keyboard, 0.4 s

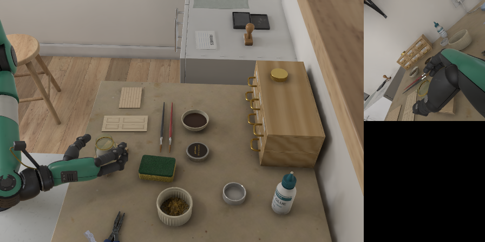R -215 794 715, 34 24 91, 94 0 -35, 90, tips 22 3 154, 30 113 155, 6 113 155. Camera 869, 0 70 71, 100 0 0

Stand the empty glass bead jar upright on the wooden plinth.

> a5 r66 s14 z15 thumb 0 -2 0 index 0 2 0 middle 0 2 0
